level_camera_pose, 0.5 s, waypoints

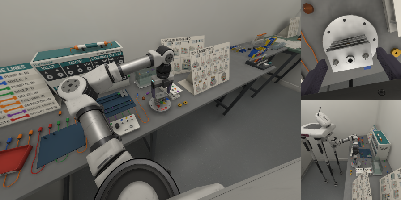R 63 398 444, 1 100 -1, 91 0 41, 89. Base. Camera 506, 0 71 70, 100 0 0
R516600361501600499591500541089 B500500500

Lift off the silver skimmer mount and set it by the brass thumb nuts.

R516602361500600500591500541089
